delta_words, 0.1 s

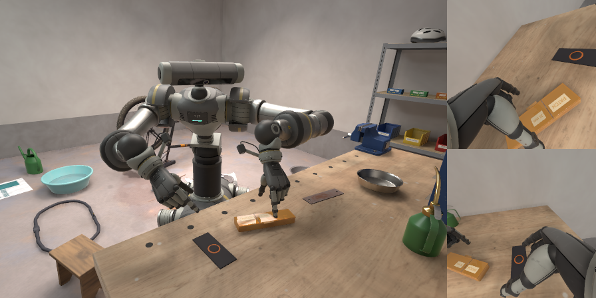R -70 335 554, 69 69 22, 28 3 -96, 51, tips 13 -4 105, 12 83 106, 6 36 62, -8 34 55, -18 33 50. L 133 379 612, -7 100 6, -28 -7 96, 61, tips 13 11 103, 13 -89 104, 5 -36 62, -8 -34 55, -18 -32 50. Camera 444, 1 34 94, 100 -2 0

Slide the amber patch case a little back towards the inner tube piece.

R right 0 open 1t500499500i501500500m500500500r500500500l500500499 L down 1t500499500i500501501m500500500r500500500l500500500
